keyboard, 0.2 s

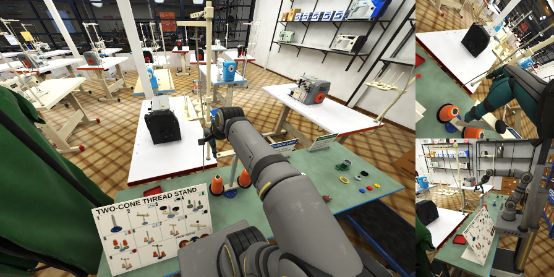R 11 380 401, 0 100 0, -32 0 95, 61, tips 12 -11 103, 13 89 104, 5 37 62. Base. Camera 774, 0 64 77, 100 0 0

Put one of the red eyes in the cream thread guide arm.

> a18 f16 w12 q5 x14 thumb 1 14 2 index 0 -7 2
